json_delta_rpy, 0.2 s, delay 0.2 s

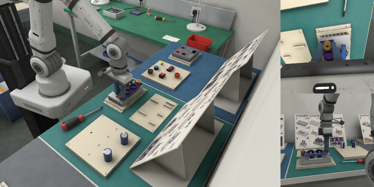R 454 1 78, 0 0 -100, -96 30 0, 24. Camera 790 -610 671, -28 71 -65, 92 39 3

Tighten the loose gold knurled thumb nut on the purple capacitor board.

{"arm": {"position": {"x": 0.0, "y": 0.1, "z": 0.0}, "rotation": {"roll": -0.4, "pitch": -0.1, "yaw": -17.5}, "grip": 0.31}}
